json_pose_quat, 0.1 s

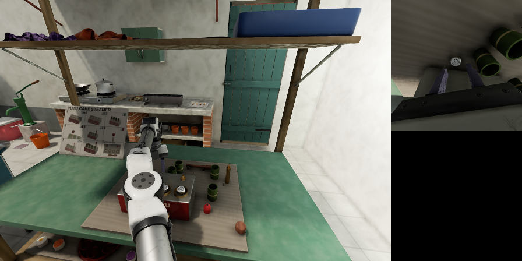R 756 402 61, -21 -17 -96, 62 -79 0, 45. Base. Head 20 24. Camera 257 32 540, 86 31 -41, 34 -94 0
{"arm": {"position": [0.756, 0.402, 0.061], "rotation": [0.046, 0.936, 0.323, -0.128], "gripper": 0.045}, "base": [0.000, 0.000, 0.000], "head": [0.351, 0.421]}

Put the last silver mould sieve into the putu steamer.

{"arm": {"position": [0.755, 0.402, 0.055], "rotation": [0.045, 0.937, 0.321, -0.131]}}
